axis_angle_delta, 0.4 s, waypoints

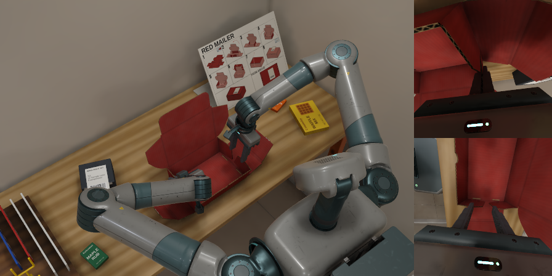R 533 -120 103, 11 0 -99, 99 2 11, 55. L 599 127 50, 72 0 -70, 0 100 -1, 2. Base. Camera -232 549 1413, 52 -36 -77, -57 -82 0

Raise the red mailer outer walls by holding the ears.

right position: 1.5 0.0 -1.4; rotation: -0.07 1.00 0.03 4.5; gripper: 5.6
left position: -1.1 -0.3 -0.3; rotation: 0.03 -1.00 -0.02 11.4; gripper: 0.0
base: 0.0 0.0 0.0
